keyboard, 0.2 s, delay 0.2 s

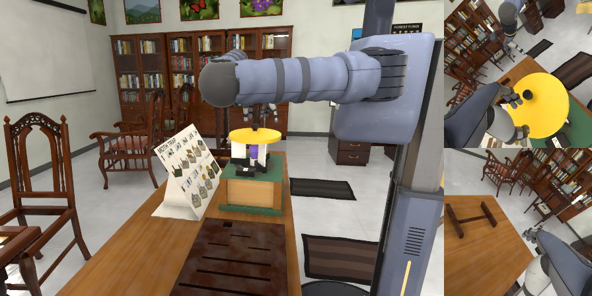R 232 260 1298, -5 100 -1, -30 0 95, 96, tips 14 -27 114, 21 121 115, 4 122 115, -12 122 112, -28 115 94. L 88 178 946, 3 100 2, -23 2 -97, 40, tips 15 -19 125, 24 -75 126, 7 -74 125, -10 -40 63, -22 -40 58. Base. Camera 501, -1 30 95, 100 2 0

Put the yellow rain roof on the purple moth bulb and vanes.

L> a17 r6 s28 x1 little 0 1 1
